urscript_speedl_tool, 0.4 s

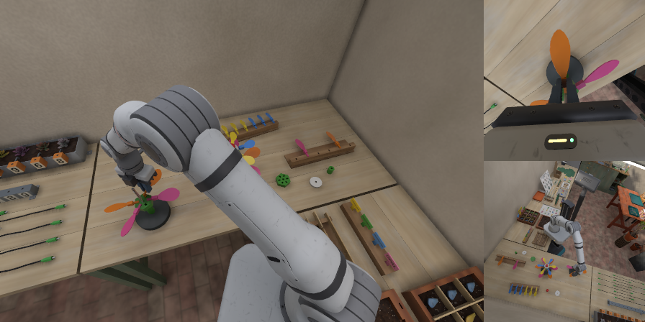R -338 658 370, -1 100 -6, 96 0 -27, 8. Base. Head 11 53. Camera 801, 0 80 60, 100 0 0

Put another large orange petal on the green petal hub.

speedl(in_tool([0.001, -0.001, 0.027, 0.00, 0.00, 0.01]), a=5)
rq_move(240)
set_base([0.000, 0.000, 0.000])
set_head([0.00, 0.00])
